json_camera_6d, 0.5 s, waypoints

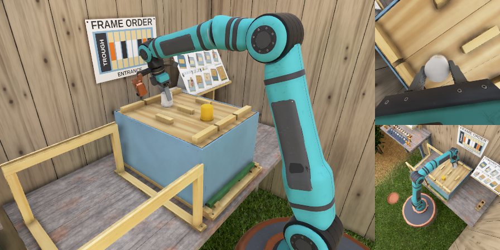R -100 -137 1136, 24 81 54, 48 38 -79, 54. Base. Camera 716, -1 -90 -44
{"arm": {"position": [-0.100, -0.137, 1.136], "rotation": [0.842, -0.452, 0.295, 0.481, 0.380, -0.790], "gripper": 0.054}, "base": [0.000, 0.000, 0.000]}

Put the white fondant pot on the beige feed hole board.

{"arm": {"position": [-0.100, -0.129, 1.140], "rotation": [0.842, -0.452, 0.295, 0.481, 0.379, -0.791], "gripper": 0.068}, "base": [0.000, 0.000, 0.000]}
